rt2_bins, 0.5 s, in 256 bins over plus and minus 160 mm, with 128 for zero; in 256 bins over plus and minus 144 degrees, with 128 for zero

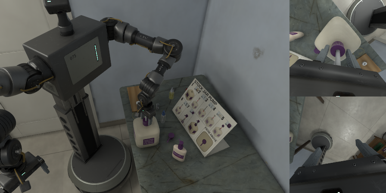R 364 -518 464, 0 0 -100, 0 -100 0, 110. L 414 120 184, 0 0 -100, -97 23 0, 54. Base. Camera 853 -550 1189, -39 59 -71, 83 56 0

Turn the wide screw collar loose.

0 128 128 128 128 128 128 0 128 129 128 128 128 74 130 128 128 128
